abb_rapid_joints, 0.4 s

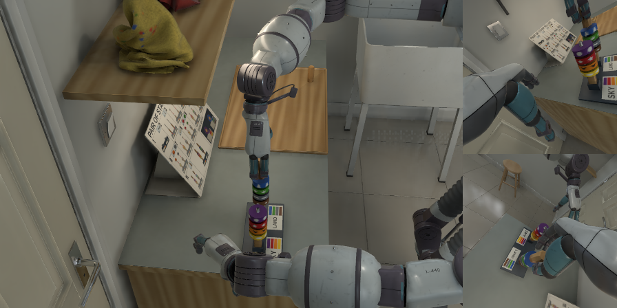R joints 105 11 -95 81 98 -61 -21, 684 193 244, 1 -22 -98, 3 98 -22, 37, tips 21 29 153, 33 87 154, 9 87 155. L joints 65 64 -55 74 119 -48 -61, 765 486 146, 17 -18 -97, -67 70 -25, 119, tips 22 14 152, 30 -130 154, 6 -130 154. Torso joints 527. Base. Camera 601 1228 1225, 12 -73 -67, -99 -12 -4
T_ROB_R: MoveAbsJ [105.0,11.4,-95.1,81.0,97.8,-61.4,-21.4], vmax, fine, tool0;
T_ROB_R: g_MoveTo 37.2;
T_ROB_R: Set_thumb [21.0,29.0,153.3];
T_ROB_R: Set_index [33.3,86.6,154.3];
T_ROB_R: Set_middle [8.8,86.6,154.6];
T_ROB_L: MoveAbsJ [64.6,64.2,-54.9,74.0,118.5,-48.0,-61.0], vmax, fine, tool0;
T_ROB_L: g_MoveTo 119.0;
T_ROB_L: Set_thumb [21.6,13.6,151.9];
T_ROB_L: Set_index [29.9,-129.6,153.6];
T_ROB_L: Set_middle [5.8,-130.2,154.5];
Set_torso [526.8];
Set_base [0.0,0.0,0.0];

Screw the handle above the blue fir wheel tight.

T_ROB_R: MoveAbsJ [102.5,4.3,-91.2,70.6,105.2,-80.7,-71.0], vmax, fine, tool0;
T_ROB_R: g_MoveTo 37.4;
T_ROB_R: Set_thumb [21.1,28.8,153.3];
T_ROB_R: Set_middle [8.8,87.4,154.6];
T_ROB_L: MoveAbsJ [64.4,64.2,-54.9,74.0,118.6,-48.0,-61.0], vmax, fine, tool0;
T_ROB_L: Set_middle [5.8,-130.1,154.5];
Set_base [-0.1,0.1,0.0];
